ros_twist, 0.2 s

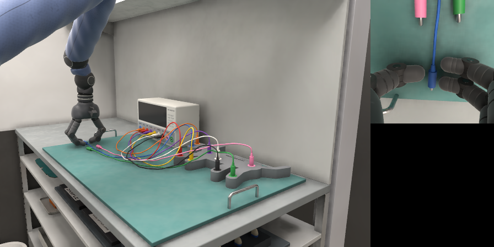R 675 70 907, 1 7 -100, -98 22 1, 20, tips 0 -22 158, 15 20 160, -15 20 160. Base. Camera -10 -1005 1230, 76 61 -19, 63 -78 0

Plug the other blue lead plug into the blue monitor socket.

twist: {linear: {x: -0.001, y: 0.002, z: -0.014}, angular: {x: 0.00, y: 0.00, z: 0.00}}
gripper: {position: 0.020}
thumb: {thumb_x: 0.000, thumb_y: 0.000, thumb_z: 0.000}
index: {index_x: 0.000, index_y: 0.000, index_z: 0.000}
middle: {middle_x: 0.000, middle_y: 0.000, middle_z: 0.000}
cmd_vel: {linear: {x: 0.000, y: 0.000}, angular: {z: 0.00}}
